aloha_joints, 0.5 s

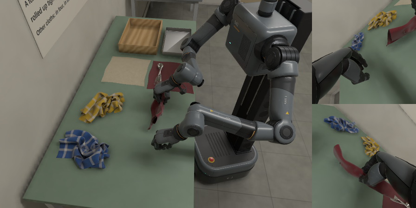R joints 43 10 -62 96 6 -104 89, 526 75 101, 0 1 -100, 95 -32 0, 1, tips 16 33 124, 24 50 125, 6 50 125, -13 49 121. L joints 9 50 -7 109 53 -68 1, 575 336 108, 1 0 -100, -93 37 -1, 18, tips 17 -29 124, 25 -64 125, 6 -64 125, -13 -40 66. Torso joints 667. Base. Camera 729 864 963, -15 -66 -73, -98 21 1
[0.161, 0.878, -0.128, 1.906, 0.920, -1.179, 0.012, 0.19, 0.017, -0.029, 0.124, 0.025, -0.064, 0.125, 0.006, -0.064, 0.125, -0.013, -0.040, 0.066, 0.757, 0.174, -1.081, 1.680, 0.099, -1.808, 1.557, 0.01, 0.016, 0.033, 0.124, 0.024, 0.050, 0.125, 0.006, 0.050, 0.125, -0.013, 0.049, 0.121, 0.667, 0.000, 0.000, 0.000]

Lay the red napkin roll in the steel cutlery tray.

[0.161, 0.879, -0.127, 1.908, 0.921, -1.181, 0.013, 0.19, 0.017, -0.030, 0.123, 0.025, -0.064, 0.125, 0.006, -0.064, 0.125, -0.013, -0.040, 0.066, 0.786, 0.271, -1.085, 1.802, 0.172, -1.819, 1.529, 0.00, 0.017, 0.042, 0.122, 0.023, 0.043, 0.122, 0.006, 0.049, 0.124, -0.012, 0.048, 0.121, 0.666, 0.000, 0.000, 0.000]
